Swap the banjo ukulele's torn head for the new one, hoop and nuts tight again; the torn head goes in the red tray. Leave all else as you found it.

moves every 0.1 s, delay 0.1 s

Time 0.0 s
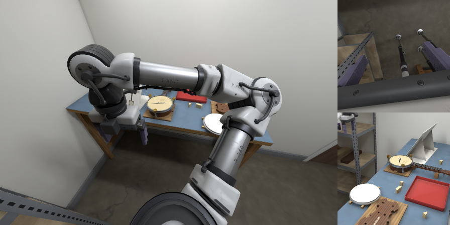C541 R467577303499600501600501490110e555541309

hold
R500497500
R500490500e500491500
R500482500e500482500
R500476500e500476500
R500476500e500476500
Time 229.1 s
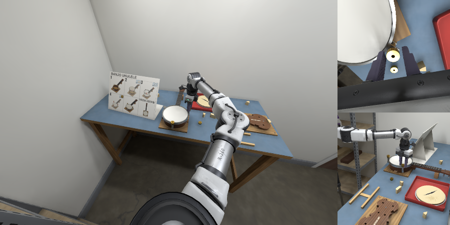C541 R539630407500600501537499593033e557575318

R500500500499437500500
R500500500500437500500
R500501500500436501500e501501500
R500500500499436500500
R500499500500437500500
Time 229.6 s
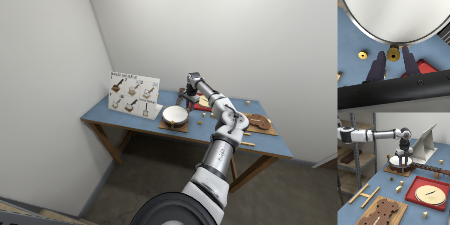C541 R539630406500600500432500573033e557576318

R500501500500451501467e501500499
R501501500500474501500
hold
hold
hold
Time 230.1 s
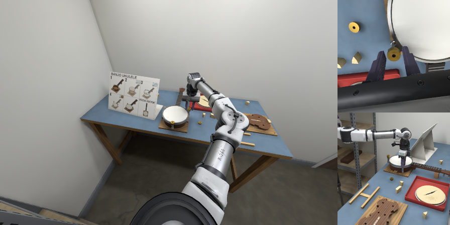C541 R539630406500600500401500514028e557575318

hold
R500500500500514499500
R500500500500538499500
R500500500500556499500e499498500
R500500500500562499500
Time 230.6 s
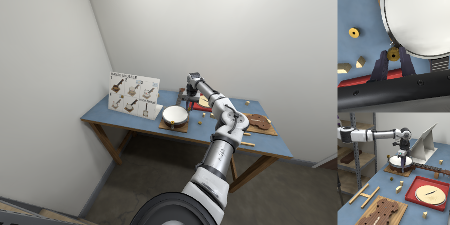C541 R539630406500600500407500537023e557576318

R500500500500563499500
R500500500500563499500e500498499
R500500500500563499500
R500500500500563499500
R499500501500563499500e498498501
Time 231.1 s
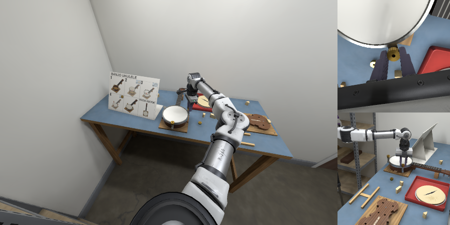C541 R539630406500600500492500600023e557575318

R499500501500563499500
R499500501501563499500
R500500501501563499500e500500501
R500500502501563499500
R500500502501563499500e499498501
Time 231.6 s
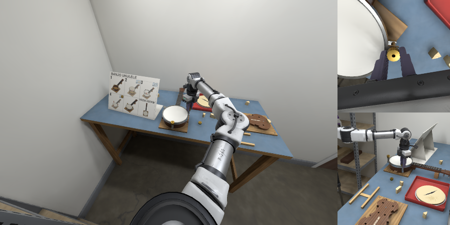C541 R539630406500600500586500551023e557575318

R500500502501564499500
R500500502501564499500e500498500
R500500502501563498500
R501500502501563498500e500496499
R501500502501563498500
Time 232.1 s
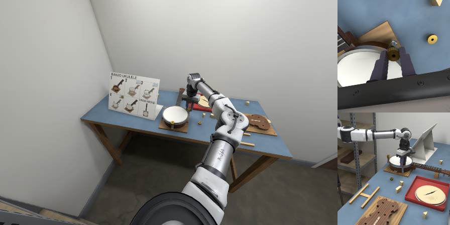C541 R539631406500600500583500444023e557576318

R501500502501563499500
R501500501501563499500e500498501
R501500501501564499500
R501500501501564499500
R501500501501563499500e500497500
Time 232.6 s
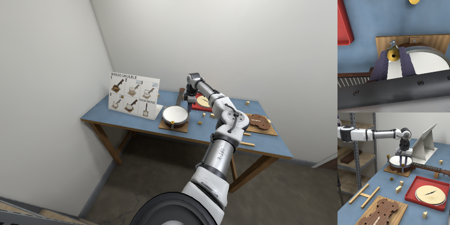C541 R538631406500600500485500401023e557575318

R501500501500550499500
R501500500500526499500
hold
R501500500
hold
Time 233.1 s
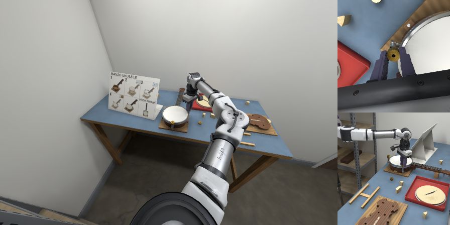C541 R539630406500600500426500432023e557574318

R501500500500500499510
hold
hold
hold
hold
hold
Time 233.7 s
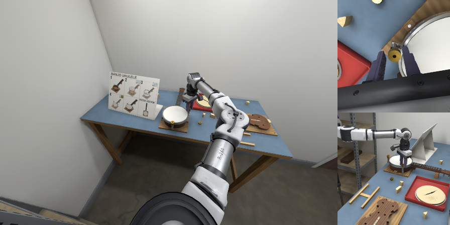C541 R539630406501600500426500432033e557574318

R499500500500487500500
R500500500500463501500
R500500500500444501500e501501500
R500500500500438501500
R500500500500437500500e500499501
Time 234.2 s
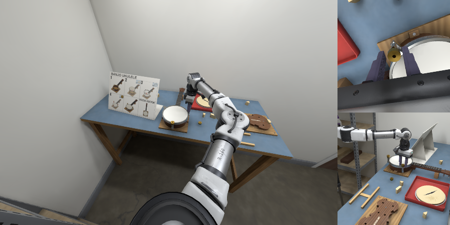C541 R539630406500600500473500404033e557575318

R500501500499437500500
R500500500499436500500e499499500
R500500500499437501500
R500499500500437501500e501501500
R500500500500437501500
